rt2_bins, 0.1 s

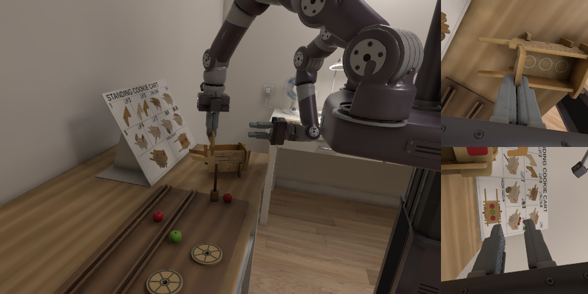R 401 -236 122, 90 43 0, -6 12 99, 28. L 482 -42 148, 0 0 -100, -83 -55 0, 6. Base. Camera 114 819 432, 34 -88 -33, -92 -38 7

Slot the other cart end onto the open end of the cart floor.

0 128 128 128 128 128 128 178 128 128 128 128 128 129 241 128 128 128
